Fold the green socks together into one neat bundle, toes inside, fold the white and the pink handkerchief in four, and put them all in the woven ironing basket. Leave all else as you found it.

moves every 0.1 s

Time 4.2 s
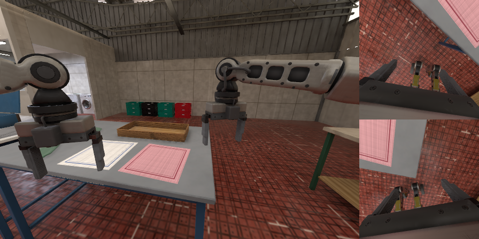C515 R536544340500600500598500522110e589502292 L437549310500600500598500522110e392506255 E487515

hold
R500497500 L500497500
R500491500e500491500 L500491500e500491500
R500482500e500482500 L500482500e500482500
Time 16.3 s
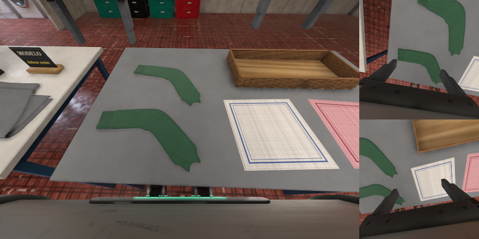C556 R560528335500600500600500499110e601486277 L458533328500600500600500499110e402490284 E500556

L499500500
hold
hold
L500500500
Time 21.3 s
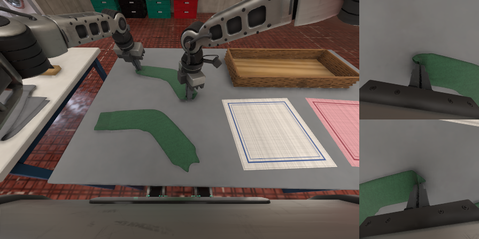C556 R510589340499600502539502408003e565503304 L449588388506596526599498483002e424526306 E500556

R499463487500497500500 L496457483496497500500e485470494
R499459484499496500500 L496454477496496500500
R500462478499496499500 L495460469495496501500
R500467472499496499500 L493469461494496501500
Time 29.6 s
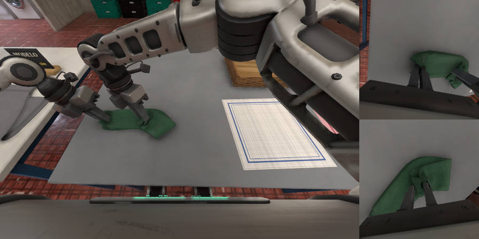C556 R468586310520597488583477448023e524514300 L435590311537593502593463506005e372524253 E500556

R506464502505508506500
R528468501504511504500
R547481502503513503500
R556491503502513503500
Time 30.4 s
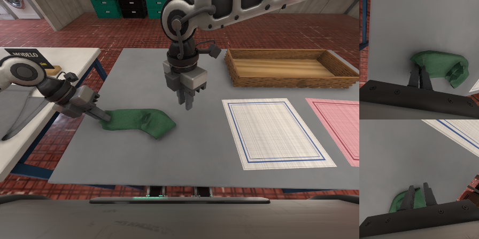C556 R508573313506600494562491422023e568496301 L435590311536593502593464506005e372524253 E500556

R559497504503511502500 L509480500500506508500
R559497504502511502500e556498475 L516472501500508510500
R559497504502512501500 L521468502500509512500
R557497504502511501500 L526469502500510513500e520472538
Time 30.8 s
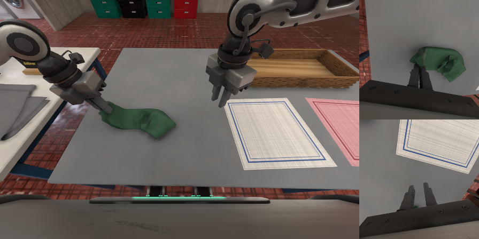C556 R534571314502600497547496412023e594495290 L443577311520598499598480494005e376518263 E500556

R554497503502510502500 L531473501501510513500e527469541
R545497503502508502500 L535479500502510513500e534470542
R534498503502506501500 L538484498502509513500e539472541
R518499502501504500500 L540489496502509513500e544473539
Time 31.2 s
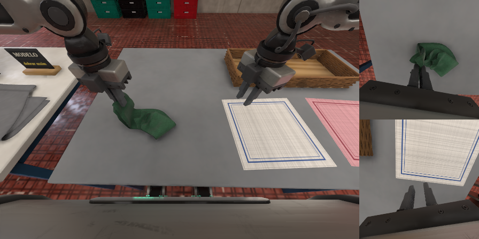C556 R552570315499600500537500407023e610499277 L458569311500600500598500480005e390504281 E500556

L540495493503510513500e550476536
R500500500500500499500 L539501490504510513500
R500500500 L537507487504510513500
L532515485504511513500
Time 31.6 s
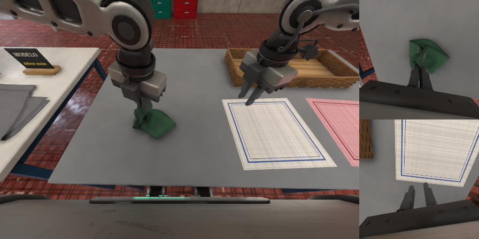C556 R552570315500600500537500407023e611500276 L475570306480598508592521466005e414495295 E500556

L528521485505511513500
L522525487506510512500
L516528490506510512500
L511526493505509510500e546507507
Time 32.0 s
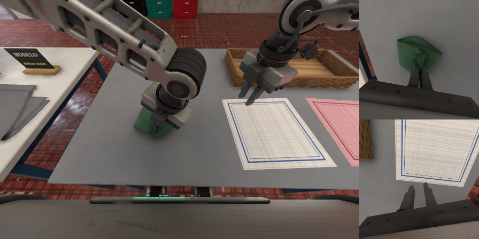C556 R552570315500600500537500407023e611500276 L484581301464591520580541456005e439497303 E500556

L508521495504507508500
L504511498
hold
L500500500
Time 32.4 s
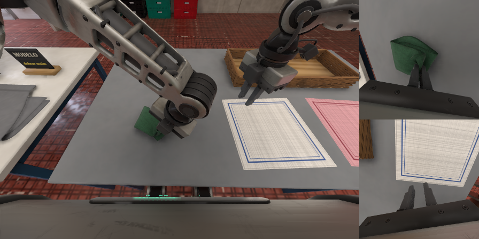C556 R552570315500600500537500407023e611500276 L485585300461589525576546454005e448498304 E500556

hold
hold
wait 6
L501500499500500500525
L509500494
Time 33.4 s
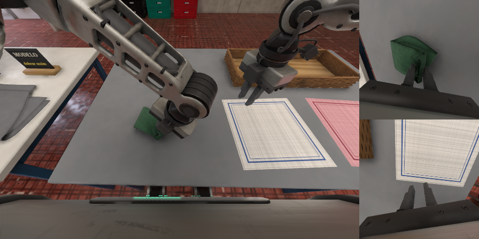C556 R552570315500600500537500407023e611500276 L486585299461589524576546454030e448498304 E500556

L518499489500501500500
L525489486499504500500
L525477485497507499500
L510465493494512497500
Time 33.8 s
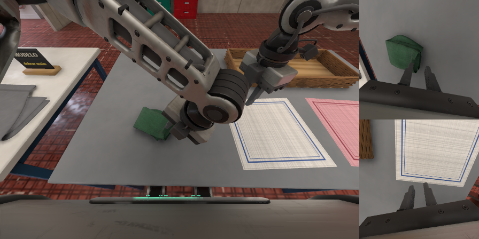C556 R552570315500600500537500407023e611500276 L496578293464590524572544446030e456497302 E500556

L490460503492517496500
L470473511491521495500
L457489515491522495500
L450499517491521495500e419511486
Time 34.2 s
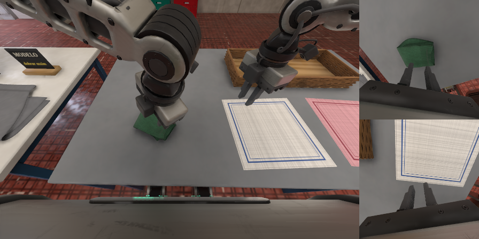C556 R552570315500600500537500407023e611500276 L482569298478595521554530421030e430494300 E500556

L448502518491520495500e421515476
L449502517492519496500
L448502517492519496500
L448502517492519496500
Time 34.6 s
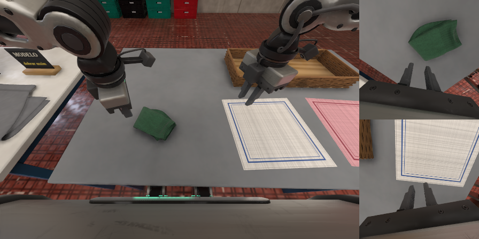C556 R552570315500600500537500407023e611500276 L459569306491599513531515406030e397503287 E500556

L448502518492519496500
L450501517492518497500
L453501515493517497500
L461501512494515497500e484509476
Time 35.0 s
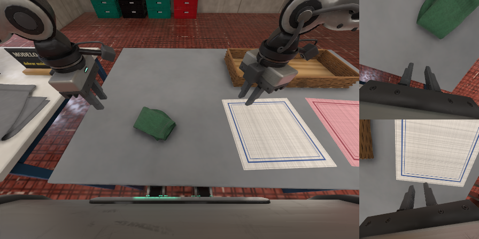C556 R552570315500600500537500407023e611500276 L438570313499600503506503400030e381513271 E500556

L471500509496511498500
L485499505498506500500
L495500502
hold
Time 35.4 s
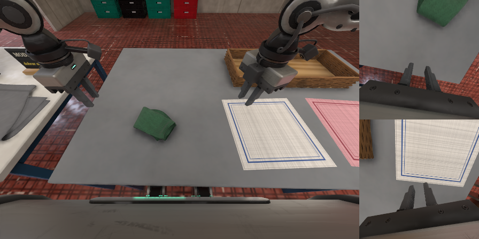C556 R552570315500600500537500407023e611500276 L432570315500600500498500400030e378514267 E500556

hold
hold
B499500496
B497500489
B495500480
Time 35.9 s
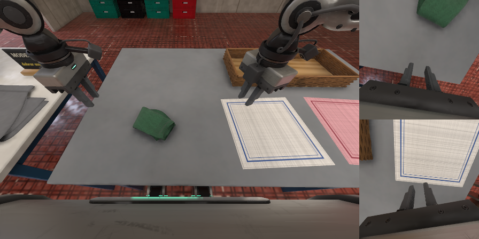C556 R552570315500600500537500407023e611500276 L432570315500600500498500400030e379514267 E500556

R501500500 B493500472
L501500500 B491500464
B490501457
B488501450
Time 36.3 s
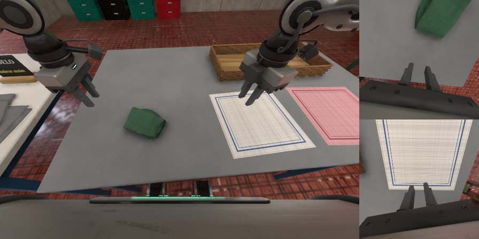C556 R552570315500600500537500407023e611500276 L432570315500600500498500400030e379514267 E500556

R500500499 B487501444
B485500439
L500500500500501500500 B484501433
B483501429
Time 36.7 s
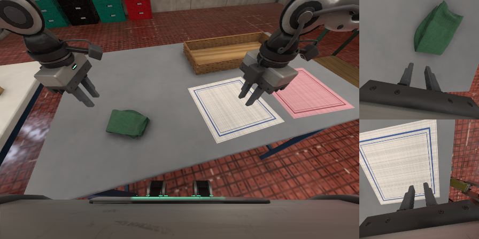C556 R552570315500600500537500407023e611500276 L432570315500600500497500400030e379514267 E500556

L500500500 B482501425
R501500500 B481501422
L501500500 B480502420
B480502419
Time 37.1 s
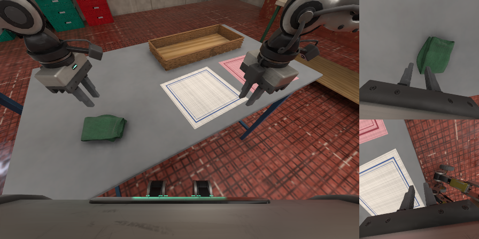C556 R553570315500600500537500407023e611500276 L432570315500600500497500400030e379514267 E500556

B481502418
B481501419
B481501420
B481501422
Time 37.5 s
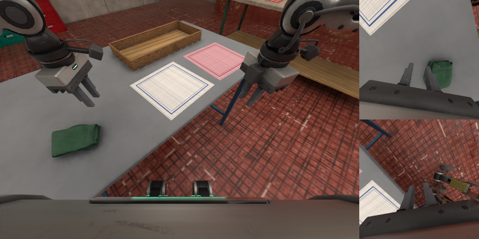C556 R553570315500600500537500407023e611500276 L432570315500600500497500400030e379514267 E500556

B482501425
B483501429
B484501433
R499500500 B485501438
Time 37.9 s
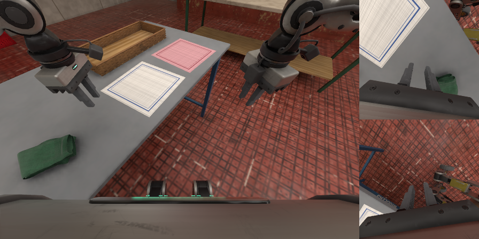C556 R553570315500600500537500407023e611500276 L432570315500600500497500400030e379514267 E500556

B486501443
L499500500 B488501450
B490501457
B491500464
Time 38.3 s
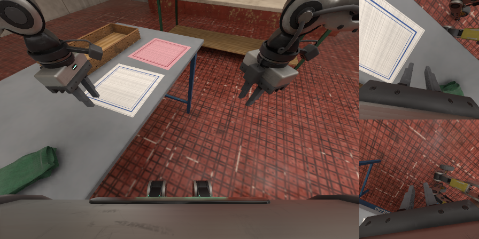C556 R552570315500600500537500407023e611500276 L432570315500600500497500400030e379514267 E500556

B493500472
B495500480
R499500501 L499500500 B497500488
hold
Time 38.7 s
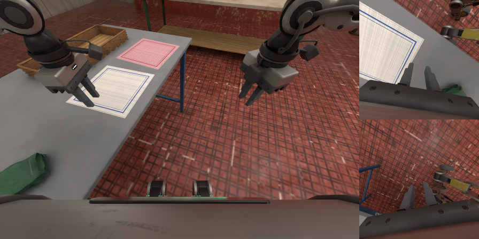C556 R552570315500600500537500407023e611500276 L432570315500600500497500400030e379514267 E500556

hold
hold
L500500500500499500500
hold
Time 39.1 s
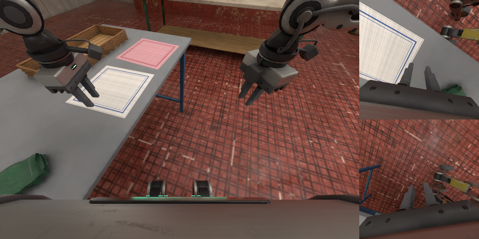C556 R552570315500600500537500407023e611500276 L432570315500600500498500400030e379514267 E500556

hold
B501500499
B508500492
B519500478
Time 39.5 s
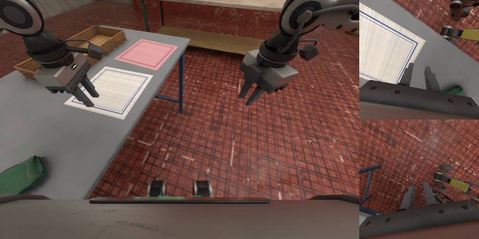C556 R552570315500600500537500407023e611500277 L432570315500600500498500400030e378514266 E500556

B532499464
R501501501 L501501502 B543498451
B552497441
L501500501 B559497434
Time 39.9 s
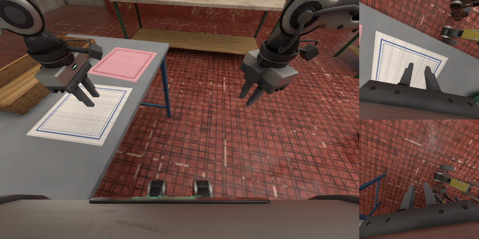C556 R552570315500600500537500407023e610500276 L432570315500600500498500400030e378514261 E500556

B562496431
R501500500 B563496430
L501500500 B560496432
B555497437
